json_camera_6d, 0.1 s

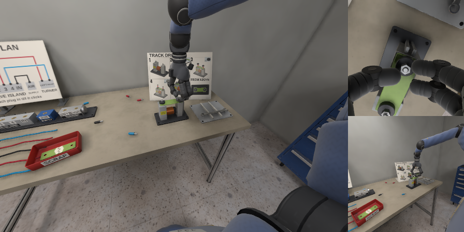R 22 -92 596, 0 76 65, 58 53 -62, 12, tips 0 -18 159, 15 16 160, -15 16 160. Base. Head -14 40. Camera 433, 0 -76 -64
{"arm": {"position": [0.022, -0.092, 0.596], "rotation": [0.815, -0.377, 0.441, 0.580, 0.528, -0.620], "gripper": 0.012, "thumb": [0.000, -0.018, 0.159], "index": [0.015, 0.016, 0.160], "middle": [-0.015, 0.016, 0.160]}, "base": [0.000, 0.000, 0.000], "head": [-0.246, 0.697]}

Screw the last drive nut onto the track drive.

{"arm": {"position": [0.023, -0.091, 0.595], "rotation": [0.501, -0.559, 0.660, 0.865, 0.325, -0.381], "gripper": 0.013, "thumb": [0.000, -0.018, 0.159], "index": [0.015, 0.016, 0.160], "middle": [-0.015, 0.016, 0.161]}, "base": [0.000, 0.000, 0.000], "head": [-0.245, 0.697]}
